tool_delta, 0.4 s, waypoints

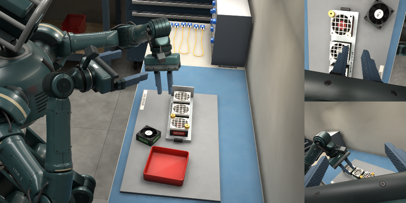R -47 560 963, 79 7 61, 60 8 -79, 110. L 60 773 1166, 12 96 -26, -96 18 21, 26. Base. Camera 917, 1 58 82, 100 -2 0

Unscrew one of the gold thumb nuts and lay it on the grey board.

R500500500500500500500 L516473552478478521500 B500500500
